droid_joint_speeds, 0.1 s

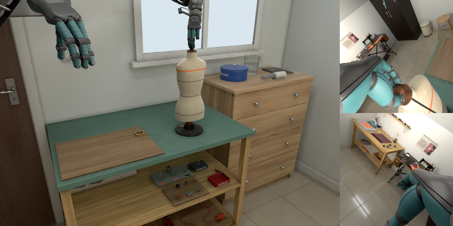R joints 14 26 -12 136 14 -109 40, 456 -232 553, 2 7 -100, 97 -25 0, 96, tips 15 -12 123, 21 106 124, 4 106 125, -13 107 122. L joints 0 99 -27 79 -35 68 78, 395 589 485, 1 0 -100, -36 93 0, 24, tips 15 -27 124, 24 -65 125, 6 -67 125, -10 -42 56. Torso joints 688. Base. Camera 896 -635 649, -42 82 -38, 89 45 -1

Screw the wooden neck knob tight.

[-0.02, -0.01, -0.01, -0.01, -0.02, 0.03, 0.01, 0.00, 0.000, 0.000, 0.000, 0.000, 0.000, 0.000, 0.000, 0.000, 0.000, 0.000, 0.000, 0.000, 1.34, -1.12, 0.04, -0.46, -1.61, 1.58, -0.47, 0.92, 0.000, -0.013, -0.001, 0.000, 0.000, 0.000, 0.000, 0.010, 0.000, 0.000, 0.000, 0.000, 0.009, 0.000, 0.000, 0.00]
